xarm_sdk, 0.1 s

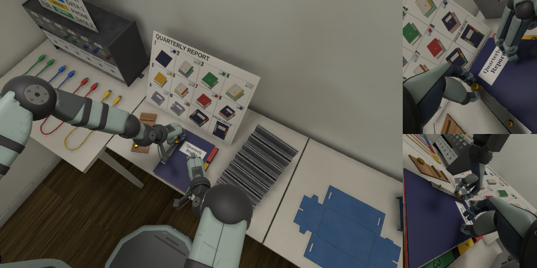R 497 10 45, 35 30 -89, 69 56 45, 16, tips 13 26 104, 20 55 106, 5 55 105, -8 33 56. L 550 110 46, -1 0 -100, -96 27 1, 22, tips 13 -22 104, 20 -55 105, 5 -57 105, -9 -34 55. Base. Camera 306 -150 841, 36 22 -91, 48 -88 -2
right.set_servo_cartesian([496.8, 10.4, 44.7, 152.9, -0.7, 129.1])
right.set_gripper_position(174)
right.move_thumb(13.1, 25.7, 103.8)
right.move_index(20.1, 54.8, 105.6)
right.move_middle(5.1, 54.7, 105.3)
right.move_ring(-8.3, 33.4, 55.7)
left.set_servo_cartesian([549.8, 109.7, 46.1, 179.4, -0.3, -105.8])
left.set_gripper_position(231)
left.move_thumb(12.7, -21.6, 104.1)
left.move_index(20.2, -55.0, 105.1)
left.move_middle(5.2, -57.2, 105.2)
left.move_ring(-8.7, -33.7, 55.3)
base.move(0.0, 0.0, 0.0)

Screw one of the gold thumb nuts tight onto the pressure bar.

right.set_servo_cartesian([494.6, 9.1, 33.9, 153.4, -0.3, 129.3])
right.set_gripper_position(441)
right.move_thumb(10.6, 0.2, 105.2)
right.move_index(20.1, 54.9, 105.3)
right.move_middle(5.1, 54.8, 105.3)
right.move_ring(-8.3, 33.4, 55.4)
left.set_servo_cartesian([551.6, 112.6, 45.1, 179.3, -0.4, -105.8])
left.set_gripper_position(241)
left.move_thumb(12.1, -22.1, 103.8)
left.move_index(20.3, -57.0, 105.1)
left.move_middle(5.3, -57.2, 105.3)
left.move_ring(-8.7, -33.7, 55.4)
base.move(0.2, 0.2, 0.0)
